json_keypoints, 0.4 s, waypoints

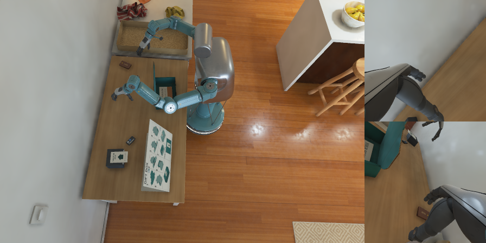R 571 -211 172, 13 -11 -99, 73 69 2, 82, tips 15 -2 124, 21 95 126, 4 96 125. L 697 270 255, -4 10 -99, -99 13 5, 96, tips 15 9 124, 21 -102 125, 4 -103 126. Base. Camera 428 1018 1544, -8 -40 -91, -100 6 6
{"right": {"points": [555.7, -198.3, 290.8, 533.7, -246.1, 171.5, 607.9, -175.9, 173.4], "thumb": [15.3, -1.8, 124.4], "index": [21.4, 95.3, 125.6], "middle": [4.5, 95.6, 125.3]}, "left": {"points": [701.6, 257.2, 374.7, 639.6, 277.6, 258.5, 754.4, 262.0, 252.4], "thumb": [15.1, 9.1, 124.0], "index": [21.4, -102.4, 125.4], "middle": [4.4, -102.8, 125.5]}, "base": [0.0, 0.0, 0.000]}

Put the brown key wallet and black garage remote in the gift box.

{"right": {"points": [661.4, -196.7, 230.3, 652.0, -249.5, 111.6, 710.4, -166.9, 113.4], "index": [21.6, 95.0, 125.6], "middle": [4.5, 96.0, 125.4]}, "left": {"points": [731.2, 351.9, 331.1, 659.8, 359.1, 218.9, 768.4, 398.8, 212.0], "thumb": [15.0, 8.8, 124.6], "index": [21.3, -101.8, 125.6], "middle": [4.5, -103.1, 124.8]}, "base": [0.2, -0.4, 0.000]}
